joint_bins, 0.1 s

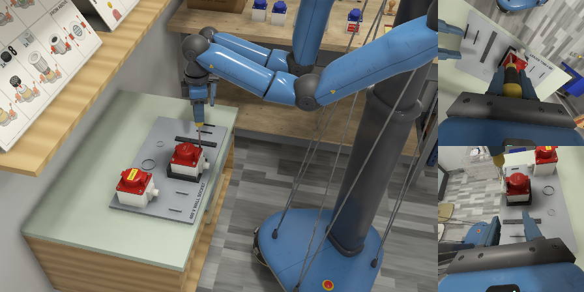R joints 46 -2 107 52 -108 93, 412 -315 163, 43 64 -64, 83 -55 0, 47. L joints -45 40 70 0 -110 25, 484 -193 227, 0 -1 -100, 34 94 -1, 30. Torso joints 845. Base. Camera 868 694 1025, -33 -64 -69, -89 46 -1

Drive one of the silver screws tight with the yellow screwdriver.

128 128 128 128 128 128 129 128 128 128 128 128 90 0 128 128 128 128
